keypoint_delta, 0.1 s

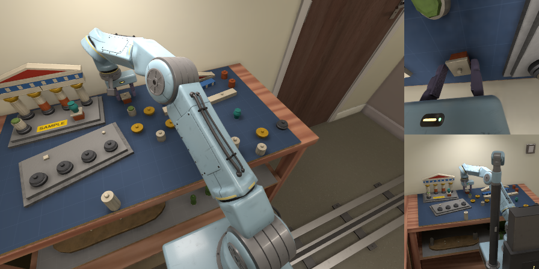R -315 466 601, 0 100 0, -88 0 -47, 48. Base. Camera 504, 0 75 66, 100 0 0

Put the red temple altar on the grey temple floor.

R501502501477500488523500512
